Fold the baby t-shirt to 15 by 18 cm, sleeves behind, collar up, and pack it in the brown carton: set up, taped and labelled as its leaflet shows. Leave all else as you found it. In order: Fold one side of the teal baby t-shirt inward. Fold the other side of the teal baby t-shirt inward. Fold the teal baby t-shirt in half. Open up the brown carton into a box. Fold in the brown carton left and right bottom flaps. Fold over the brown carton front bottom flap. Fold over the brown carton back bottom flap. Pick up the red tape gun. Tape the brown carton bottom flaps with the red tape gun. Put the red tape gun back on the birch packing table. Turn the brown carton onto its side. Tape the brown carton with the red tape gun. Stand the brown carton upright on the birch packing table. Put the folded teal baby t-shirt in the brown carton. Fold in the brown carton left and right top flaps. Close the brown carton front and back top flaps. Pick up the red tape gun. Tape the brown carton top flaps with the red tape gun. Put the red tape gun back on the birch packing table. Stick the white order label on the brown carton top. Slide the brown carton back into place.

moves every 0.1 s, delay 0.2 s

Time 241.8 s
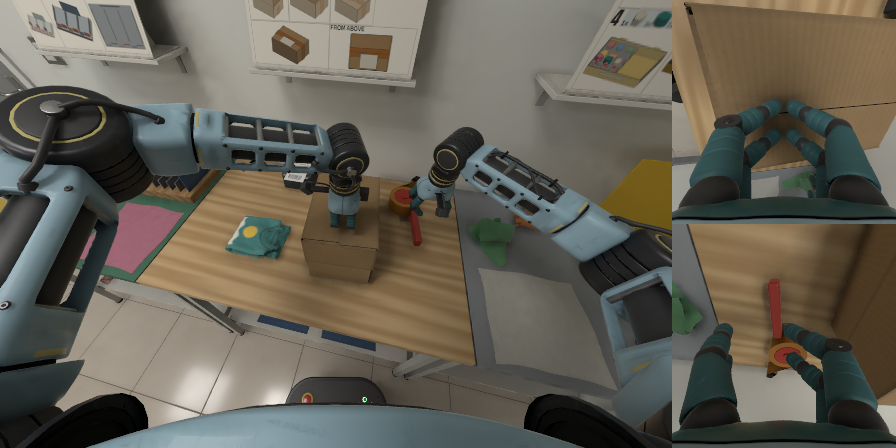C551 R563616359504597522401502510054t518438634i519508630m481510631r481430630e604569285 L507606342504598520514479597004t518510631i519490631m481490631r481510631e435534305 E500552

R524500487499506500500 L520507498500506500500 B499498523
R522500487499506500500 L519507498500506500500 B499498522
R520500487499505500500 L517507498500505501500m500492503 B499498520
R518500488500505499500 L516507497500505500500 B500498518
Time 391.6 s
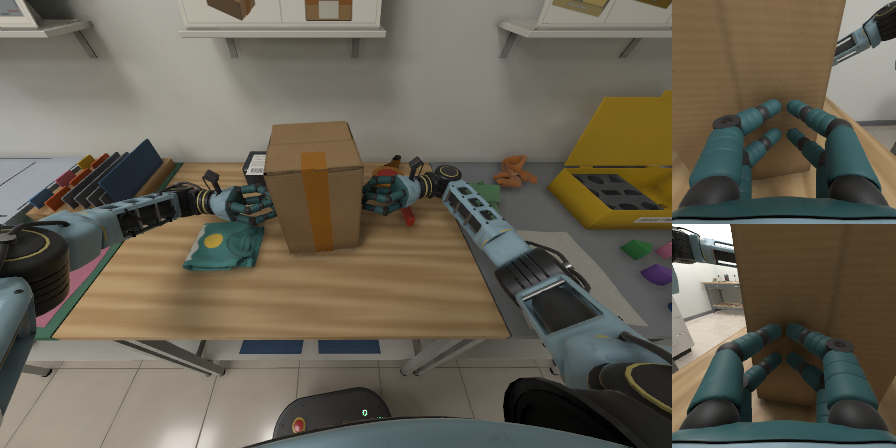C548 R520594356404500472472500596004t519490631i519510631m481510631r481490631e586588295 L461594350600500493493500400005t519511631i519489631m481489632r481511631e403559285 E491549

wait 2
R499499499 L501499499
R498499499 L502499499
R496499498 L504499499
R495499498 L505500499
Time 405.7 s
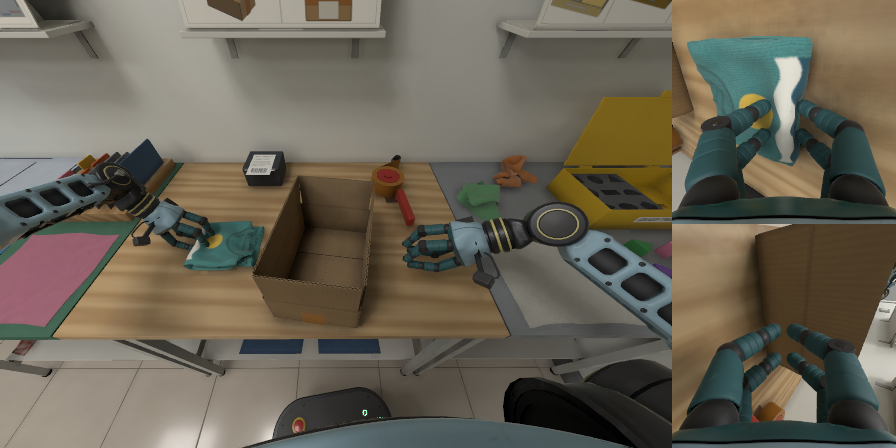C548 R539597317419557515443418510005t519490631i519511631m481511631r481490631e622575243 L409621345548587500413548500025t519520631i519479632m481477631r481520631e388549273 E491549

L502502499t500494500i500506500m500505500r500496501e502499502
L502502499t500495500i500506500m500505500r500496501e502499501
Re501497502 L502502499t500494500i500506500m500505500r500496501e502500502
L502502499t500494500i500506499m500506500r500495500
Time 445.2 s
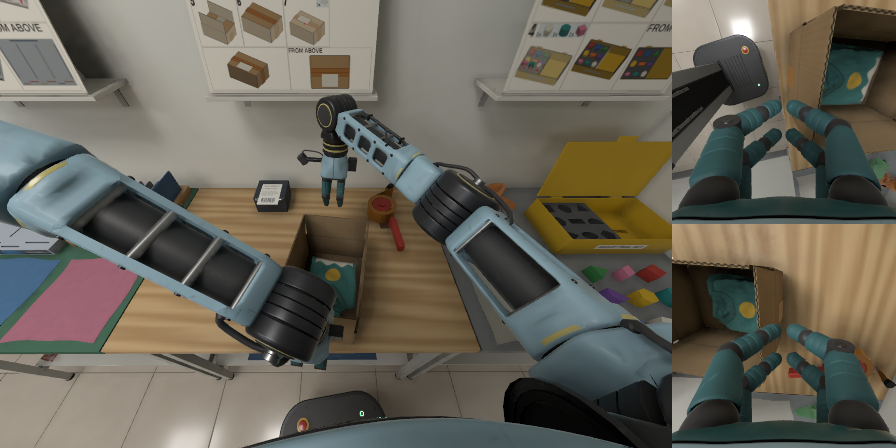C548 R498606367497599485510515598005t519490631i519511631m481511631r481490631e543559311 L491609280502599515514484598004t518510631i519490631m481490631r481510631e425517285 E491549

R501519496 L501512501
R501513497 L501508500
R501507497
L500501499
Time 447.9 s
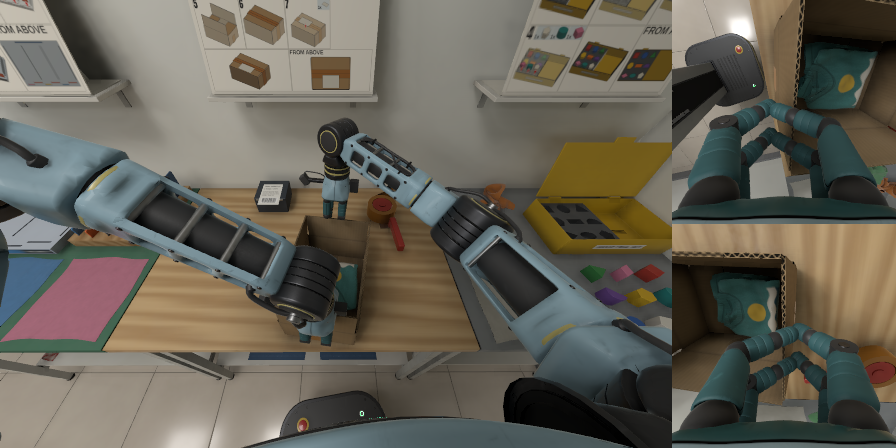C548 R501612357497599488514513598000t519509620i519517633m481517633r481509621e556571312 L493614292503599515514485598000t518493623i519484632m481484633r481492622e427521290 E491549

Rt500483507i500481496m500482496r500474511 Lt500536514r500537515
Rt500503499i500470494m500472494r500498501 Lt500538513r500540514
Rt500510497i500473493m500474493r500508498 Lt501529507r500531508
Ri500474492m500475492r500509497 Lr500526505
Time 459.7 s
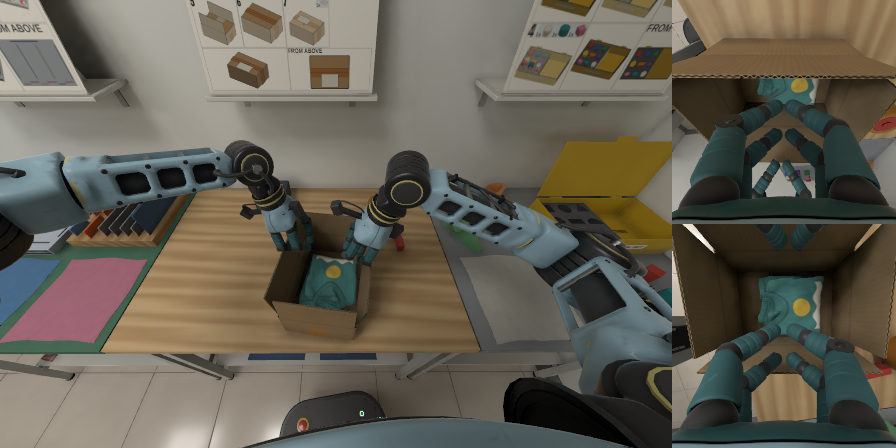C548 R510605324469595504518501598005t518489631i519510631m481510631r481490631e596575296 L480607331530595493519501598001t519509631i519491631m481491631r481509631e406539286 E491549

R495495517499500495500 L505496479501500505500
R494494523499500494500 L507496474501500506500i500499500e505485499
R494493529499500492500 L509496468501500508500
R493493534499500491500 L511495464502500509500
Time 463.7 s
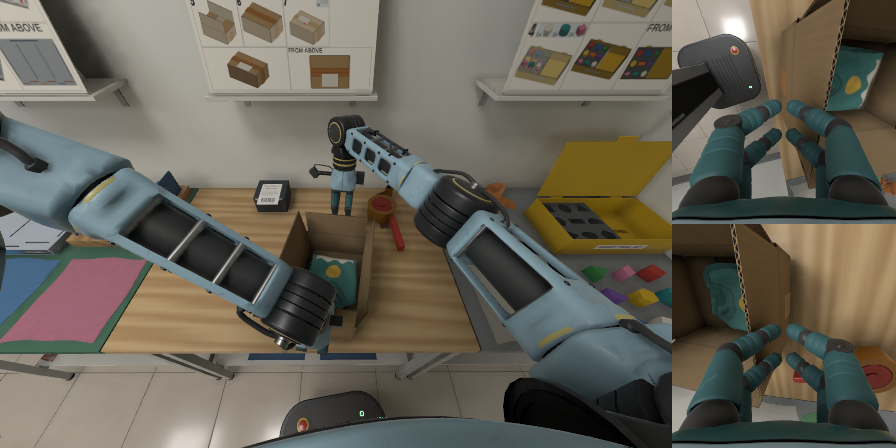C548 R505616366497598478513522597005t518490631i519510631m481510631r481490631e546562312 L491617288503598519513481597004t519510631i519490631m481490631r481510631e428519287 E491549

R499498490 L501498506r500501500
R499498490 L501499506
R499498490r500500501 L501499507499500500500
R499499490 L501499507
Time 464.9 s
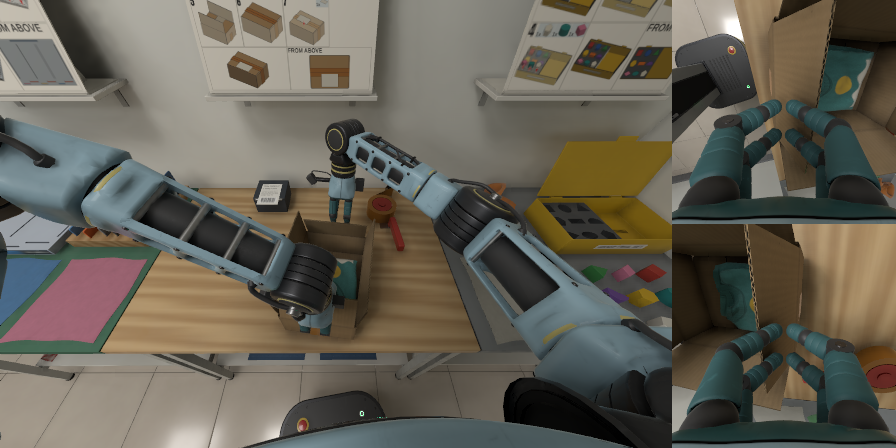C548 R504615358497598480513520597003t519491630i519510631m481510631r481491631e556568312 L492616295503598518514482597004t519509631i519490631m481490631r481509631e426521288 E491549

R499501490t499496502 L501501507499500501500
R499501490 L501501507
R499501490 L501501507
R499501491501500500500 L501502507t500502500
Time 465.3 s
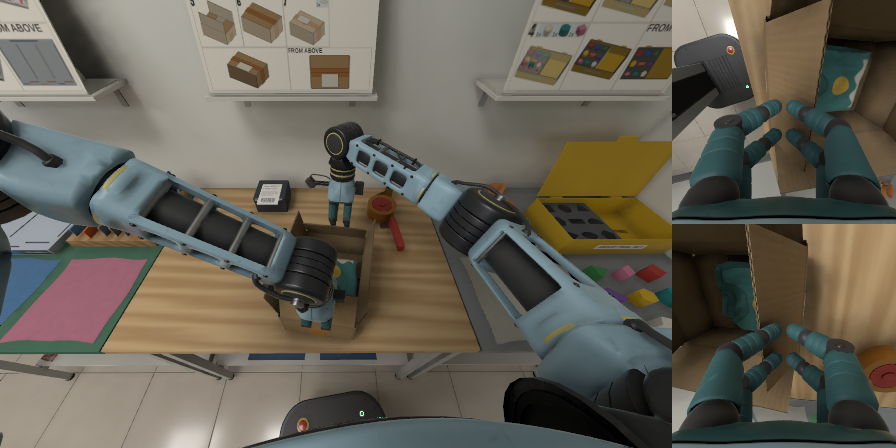C548 R504615356498598481513519597004t519491631i519510631m481510631r481490631e559568311 L493617298503598517514483598004t518510631i519490631m481490631r481510631e427522288 E491549

R499501492t500496501 L501502506
R500501494 Lt501503501r500504502
hold
Lr500505502
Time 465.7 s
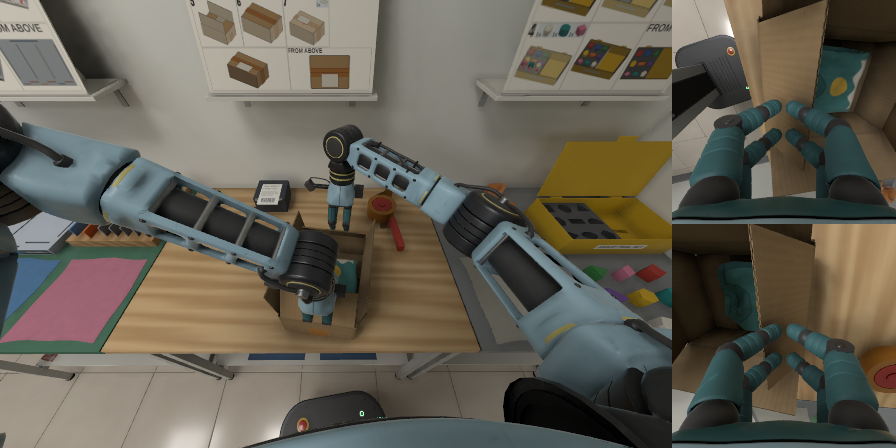C548 R503616353498598482514518597004t518490631i519510631m481510631r481490631e560569311 L493617300502599516514484598004t518509631i519490631m481490631r481509630e427523289 E491549

Rt500496501
Rr500496500
L500500500t500503501
R499502495 L500501503r500505502
R498504490501499500500r500497501 L501503508499500500500
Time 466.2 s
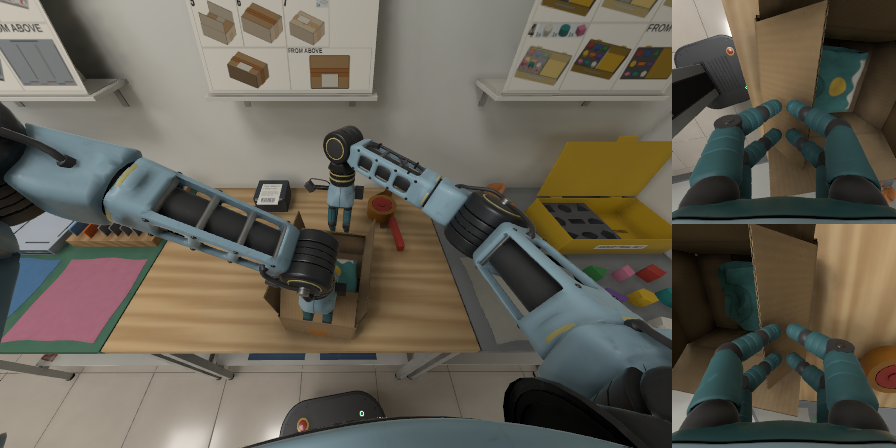C548 R503616353497598482514518597005t518490631i519510631m481510631r481490631e561570311 L493617300502599516514484598004t519510631i519490631m481490631r481510631e427523289 E491549

R498506486 L502505512
R498507484r500498502 L502507514498500500500
R498509484501500500500 L502510514r500505501e504507504
R498511484502500500500 L502511514498500500500
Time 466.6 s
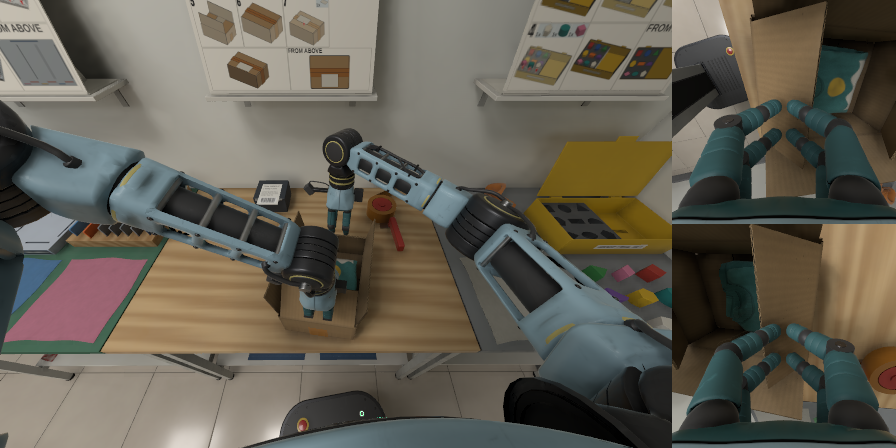C548 R503617351498598483513517598005t518489631i519510631m481510631r481489631e562571311 L493618302502599515514485598005t519510631i519490631m481490631r481510631e427524290 E491549

R498513485r500498501 L502512514
R498514485502500500500t501497502 L502513512499500500500
R498515487 L501515510499500500500r500505502
R498515488502500500500 L501516509499500500500
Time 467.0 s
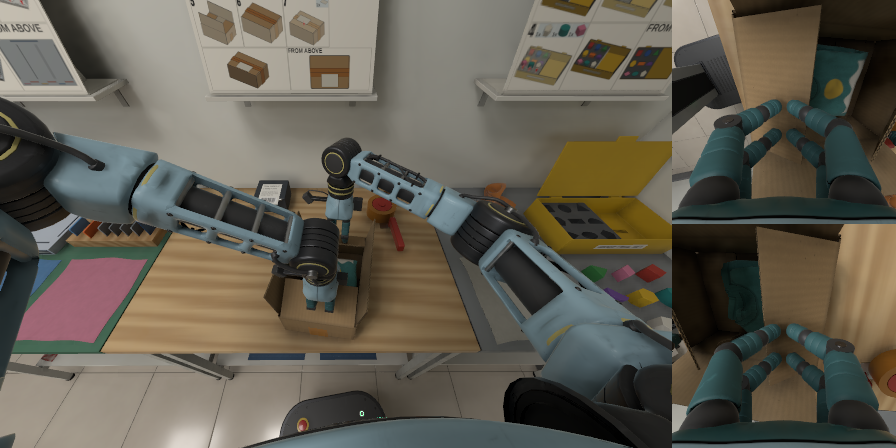C548 R502620346498599485513515598005t518489631i519510631m481510631r481489631e565573310 L494621307502599513514487598005t519510631i519490631m481490631r481510631e428527291 E491549

R499516490t500498501 L501516508498500500500
R499517492502500499500r500499500 L500517507
R499517494 L500516505498500500500
R499516494502500499500t500498500r500501500 L500516504t500501500r500503501
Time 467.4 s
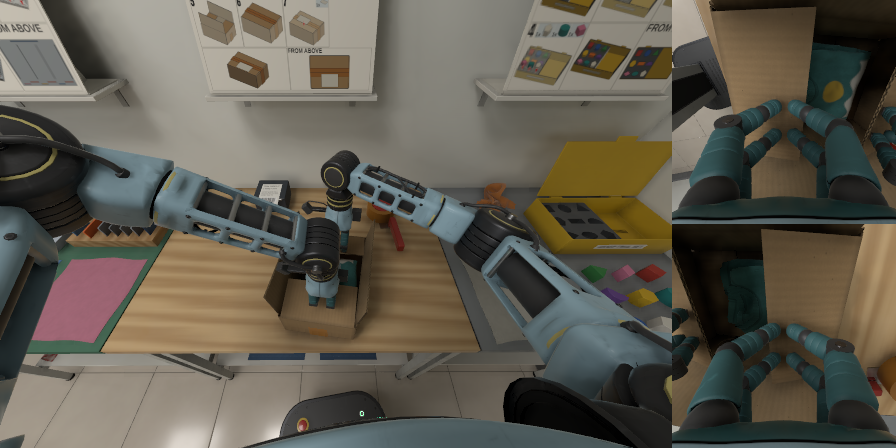C548 R502625343498599487513514598005t519489632i519510631m481510631r481488632e567576308 L494626310502599511514489598006t519512631i519490631m481490631r481512631e430531293 E491549

R500511496 L500511502
L500507501t500499500r500499500
Rt500501499 L500503500500500500500t500498500r500497499
Rt500502499
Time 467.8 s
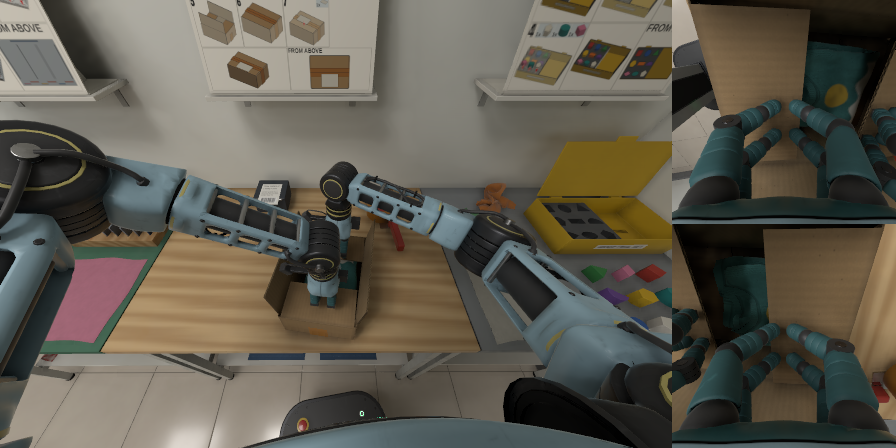C548 R502630341499599489513511598007t519488632i519511631m481510631r481489632e567579307 L494631312501600509514491599007t519513632i519489631m481490631r481514632e431534294 E491549

hold
Lr500498499
R500501499 L500501499
R500504498 L500503499500500500500
R500506498 L500506499
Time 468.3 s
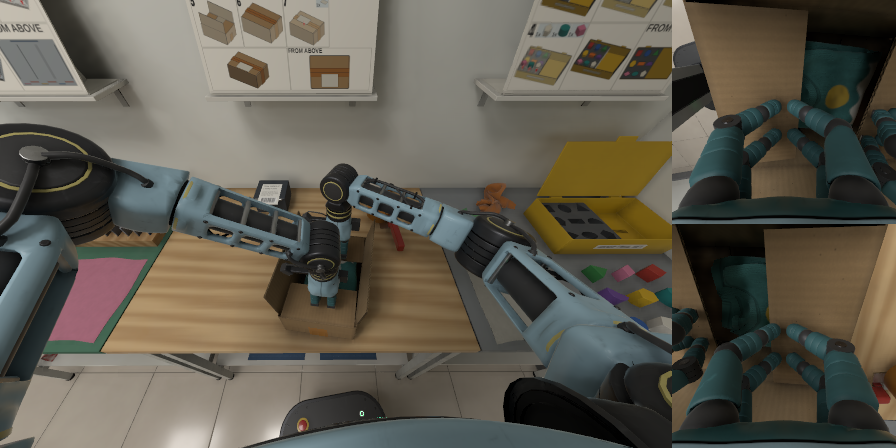C548 R502630341498599489513511598005t519489631i519510631m481510631r481489632e568579307 L494632312501600509514491599005t519511632i519490631m481490631r481511631e431535294 E491549

R500508498501500500500 L500507500499500500500
R500508499 L500508500
R500508499 L500508500499500500500m500499500
R500508499 L500508499
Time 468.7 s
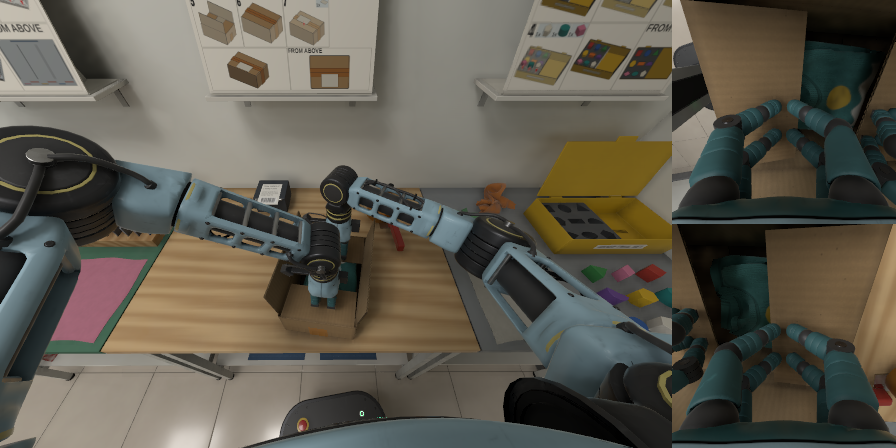C548 R502632341498599489513511598005t519489631i519510631m481510631r481489632e568580307 L494633312501600509514491599005t519511632i519490631m481490631r481510631e432536294 E491549

R500508499501500500500 L500508498499500500500
R500508500 L500508498
R500508500501500499500m500501501 L500508498499500500500
R500508501501500499500 L500508498m500499501
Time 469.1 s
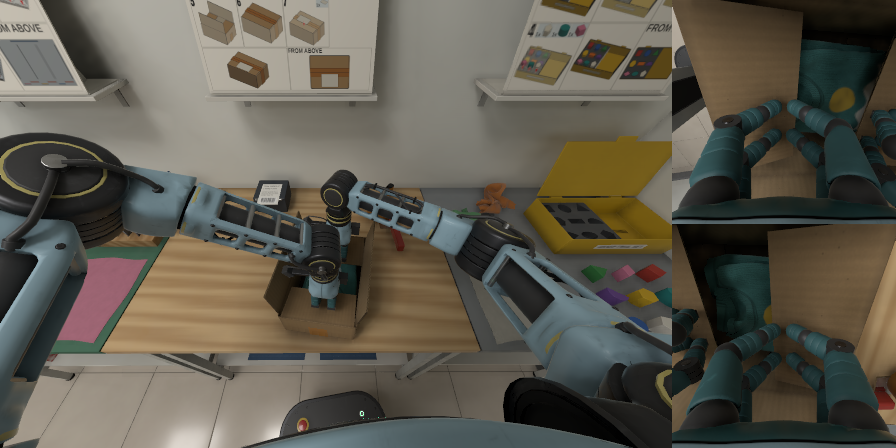C548 R502634341498600490513510599005t519489631i519510631m481510631r481489632e568580306 L495635312501600507514493599004t519511632i519490631m481490631r481510631e432537295 E491549

R500508501 L500508498499500500500
R500508501501500500500i500501501 L499508497
R500508501 L499508496499500500500i500498500
R500508501502500500500 L499508496
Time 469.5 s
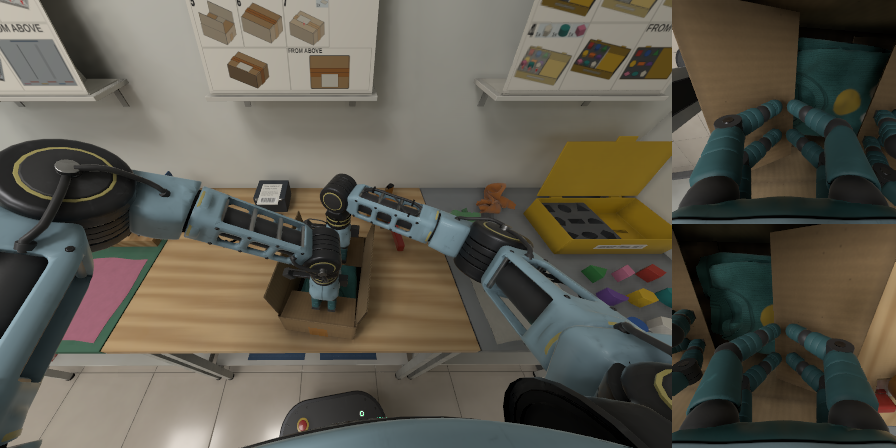C548 R502637342499600491514509599004t519489631i519510631m481510631r481489632e567581306 L495638312501600506514494599004t519511632i519491631m481490631r481510631e433539295 E491549

R500507501 L499507497i500498501m500498501
Rm500502501
Ri500502501 L500503498
Li500498501
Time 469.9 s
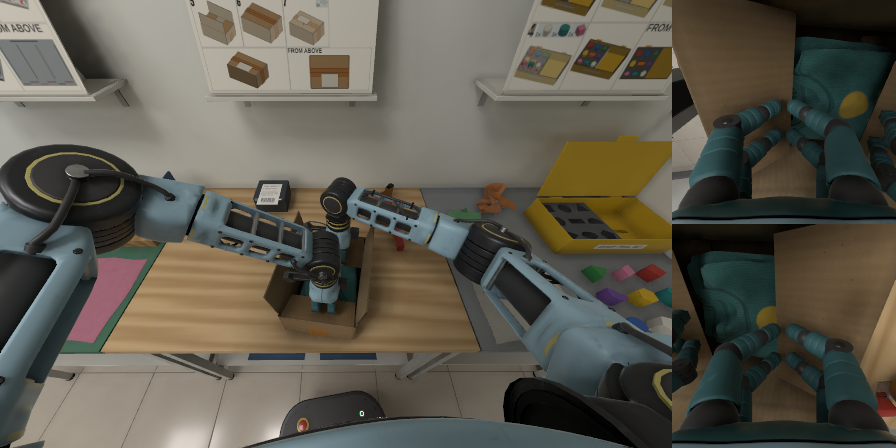C548 R502639342499600493513507599004t519489631i519509631m481510631r481489632e567582306 L494640311501600505514495599004t519511632i519490630m481491631r481510631e433541296 E491549

Lm500497501
R500500500m500502501
Rt500497500i500506500m500506501r500497499 Lt500503499i500494501m500494501r500503500
R500495500t500485500i500520499m500520500r500485499 L500498499t500515499i500480500m500480500r500515500
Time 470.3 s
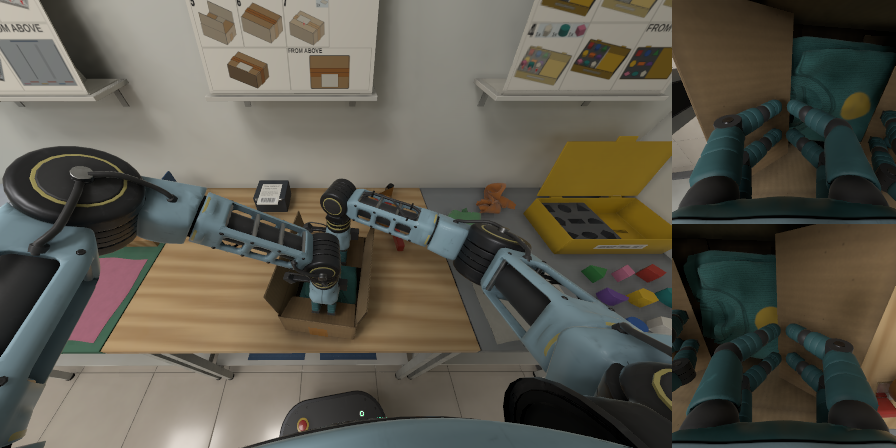C548 R502640342499600493513507599004t519489631i519510631m481510631r481489632e567582306 L494641311501600505514495599004t519511632i519490631m481490631r481510631e433541296 E491549

R500490500500499500500t500474500i500536498m500536499r500473500 L500495499t500526500i500464499m500464499r500527500
R500482500t500467500i500549495m500550495r500466500 L500491498t500534500i500449495m500449495r500535500
R500477500501499500500i500546493m500547493 L500488498t500534500i500440489m500440489r500539500
R500473500501499501500i500536492m500538491 L500486497t500526499i500447485m500447485
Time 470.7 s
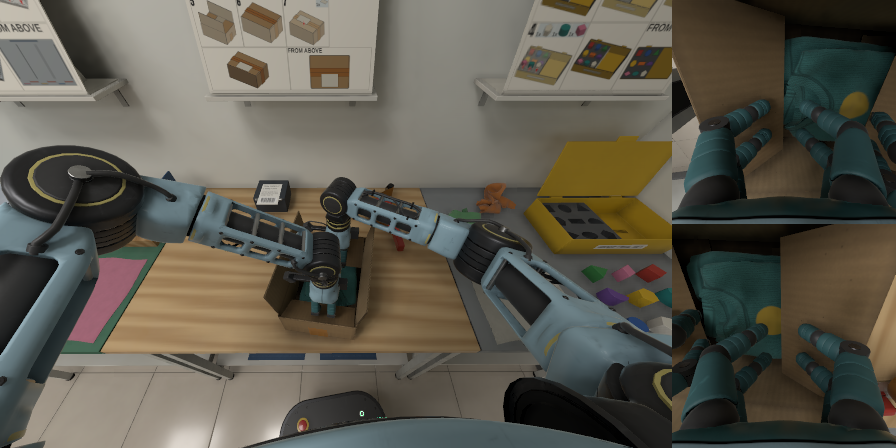C548 R502638342499600493513507599042t519471631i519529631m481528631r481473632e567582306 L494640311501600505514495599041t519529632i519472631m481472631r481527632e433541295 E491549

R501469501501499501500i500525493m500527492e503486506 L499485496499500500500i500459484m500459484r500517499
R501466501501498501500i500518495m500520494 L499483495i500471486m500471486
R501461500501496501500i500496503m500499502 L500480498i500496499m500494497
R503456497502494501500i500485505m500485505 L500479499i500515508m500510506
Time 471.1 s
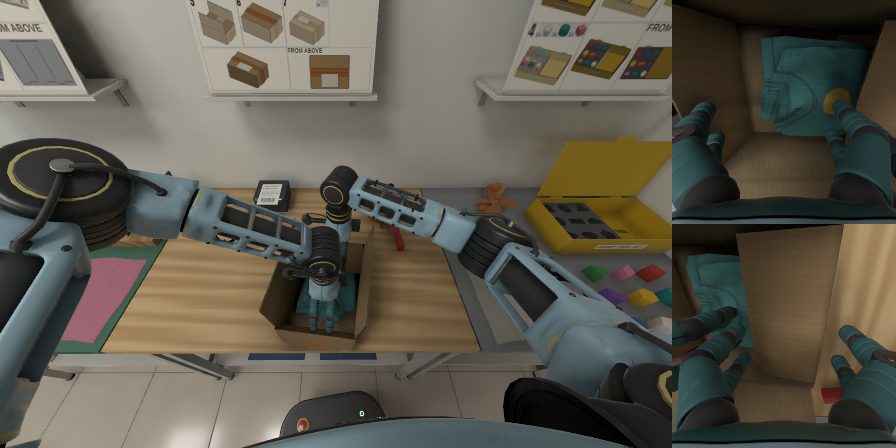C548 R502629342498600494512506599097t519452631i519565625m481566625r481453631e569579307 L494636311501600505514495599112t519560631i519421622m481420622r481559632e432539295 E491549

R506451496503491502500i500482506m500481506 L500478499i500522511m500521511
R510450495504489503500i500486504m500485504 L500478499i500519509m500520510
R513453495504487503500 L500478500i500511504m500514506
R515462494505486504500 L499478500m500508503
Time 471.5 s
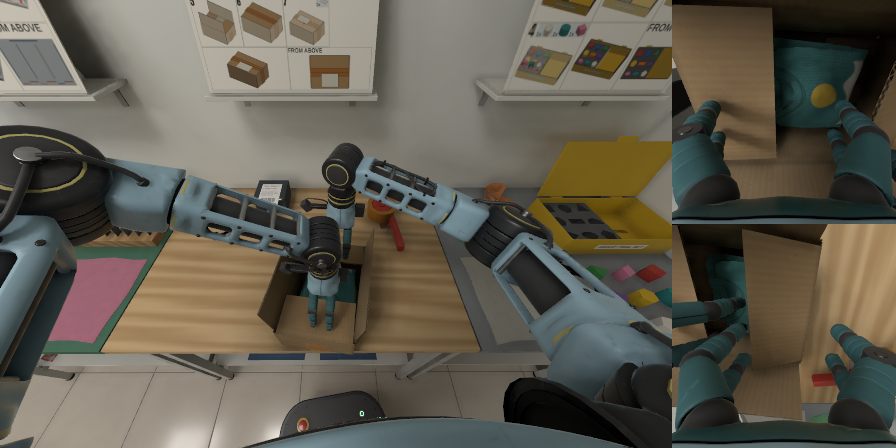C548 R503615342497600497504503600085t519452631i519554630m481554630r481452631e571574308 L495629311501600505514495599112t519560631i519431628m481428627r481560631e430535294 E491549

R516472493505485504500 L499478500i500503501m500504501
R518481493506484504500 L498478501
R520487492507482504500 L496477502
R522490492507481505500 L494476503
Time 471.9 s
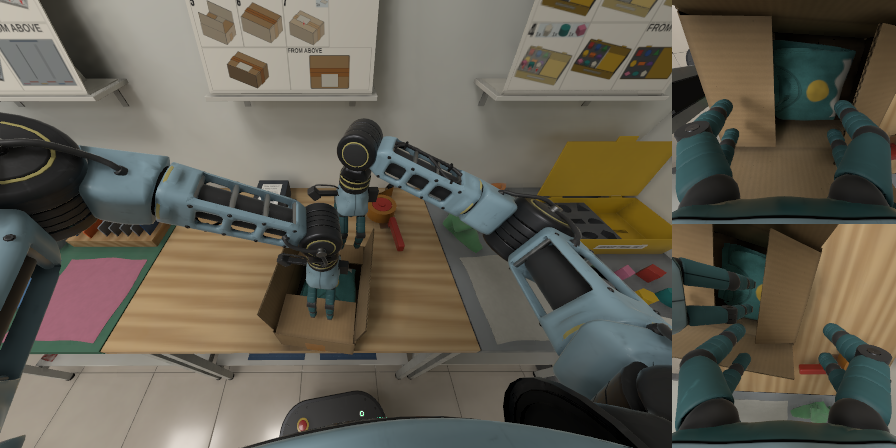C548 R508603340492600502489497599080t519452631i519549631m481549631r481452631e577570308 L494622311501600505514495599105t519560631i519439631m481439631r481560631e428532293 E491549

R523491491507481505500 L492476504e491488494
R523493491507481505500 L491477505
R523494491507481505500 L490478506
R523496491507481505500 L489480507
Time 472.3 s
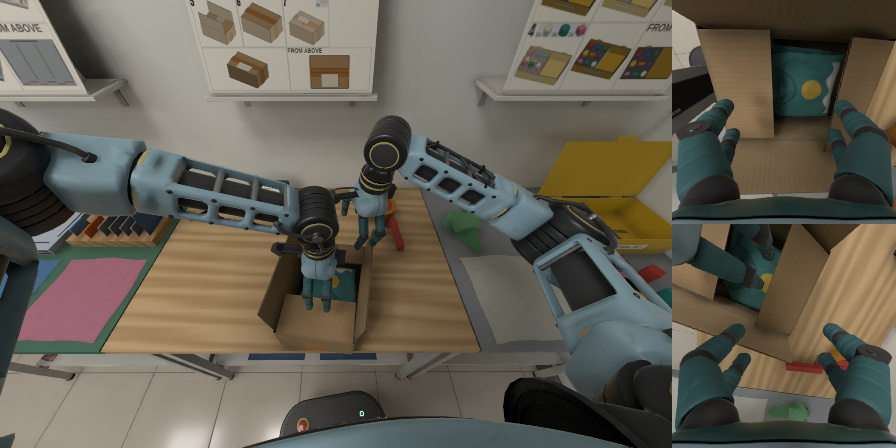C548 R514600338486599508469488594080t519452631i519549631m481549631r481452631e587569304 L492615313501600505514495599105t519560631i519440631m481440631r481560631e425528291 E491549

R523497491507481505500 L488483507
R521498491507481505500 L487487508
R520500491507481505500 L487490508
R520502490507481505500 L487492509499501500500
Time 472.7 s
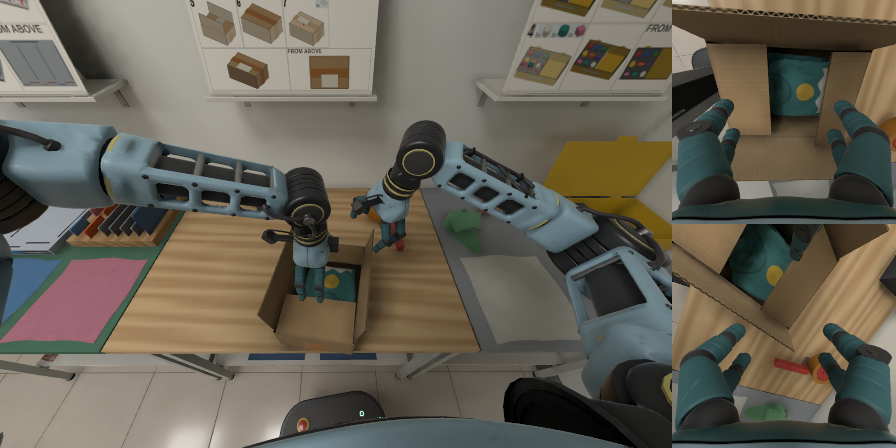C548 R522599336478597512450478584080t519452631i519549631m481549631r481452631e598569297 L489609315501600505514495599105t519560631i519440631m481440631r481560631e422526289 E491549

R520504490507481505500 L485494510
R520506490507481505500 L484495511498502501500
R520508490507481505500 L482496511498502501500
R519510490507481505500 L481496513498502501500
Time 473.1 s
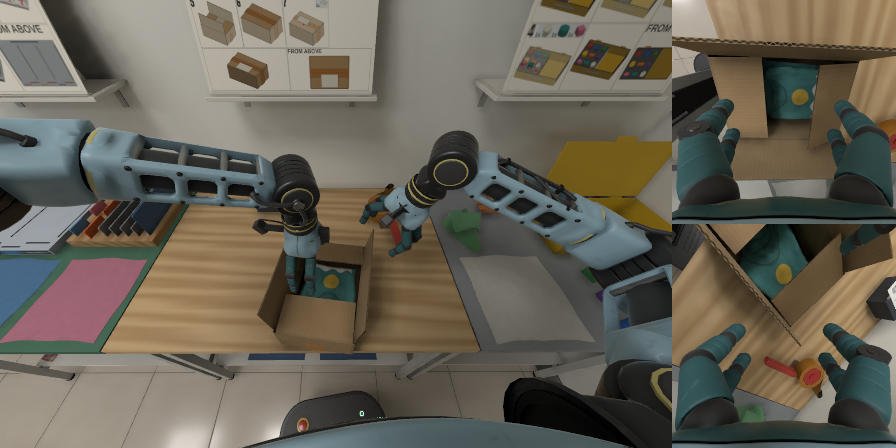C548 R528599333469594514435468569080t519452631i519549631m481549631r481452631e608568288 L485606319501600504514496599105t519560631i519440631m481440631r481560631e418525288 E491549

R518512491507481505500 L480497513
R516514492507481505500 L481497514498502500500
R514515493507482505500 L481498514
R510516494507482505500 L481498514
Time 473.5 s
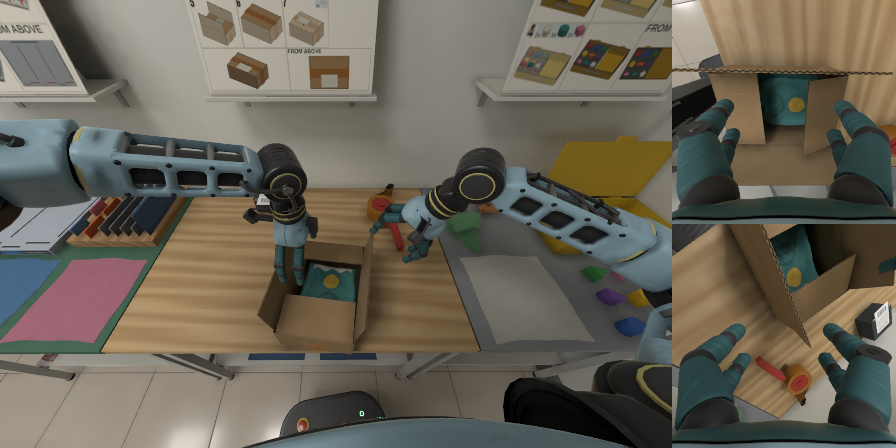C548 R534603330460591514424459551080t519452631i519549631m481549631r481452631e616564278 L479605323500600501517499599105t519560631i519440631m481440631r481560631e415526287 E491549

R507517495507482505500 L482499513499501501500
R504520497506484504500 L484500512
R501523498505487503500 L486502510
R499526499503491502500 L488504509500500500500
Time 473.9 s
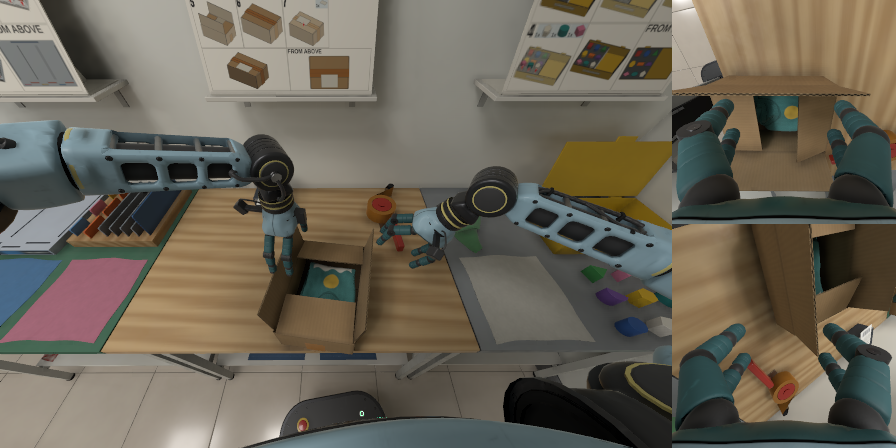C548 R538608329452587513418451531080t519452631i519549631m481549631r481452631e620561271 L473605328500600499518501598105t519560631i519440631m481440631r481560631e412528286 E491549

R498527499503492502500 L490505508
R497526499502494501500 L491504507
R497523499502495501500 L492504506
R497517499502496501500
